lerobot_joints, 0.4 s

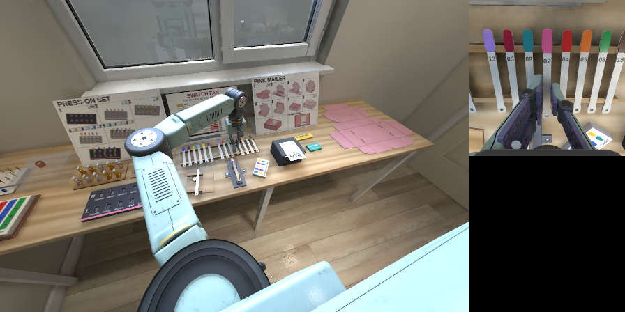R joints -18 92 91 83 88 89 120, 763 -235 45, 0 0 -100, -9 -100 0, 10. Torso joints 581. Base. Camera 230 -28 589, 63 -24 -74, -35 -94 0
{"j1.pos": -17.9, "j2.pos": 92.1, "j3.pos": 90.6, "j4.pos": 83.0, "j5.pos": 87.9, "j6.pos": 89.4, "j7.pos": 120.0, "grip.pos": 9, "t1.pos": 580.9, "forward.pos": 0.0, "left.pos": 0.0, "turn_left.pos": 0.0}

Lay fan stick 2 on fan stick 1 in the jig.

{"j1.pos": -21.0, "j2.pos": 95.5, "j3.pos": 85.5, "j4.pos": 89.2, "j5.pos": 84.6, "j6.pos": 94.5, "j7.pos": 116.5, "grip.pos": 5, "t1.pos": 581.6, "forward.pos": 0.0, "left.pos": 0.0, "turn_left.pos": 0.0}
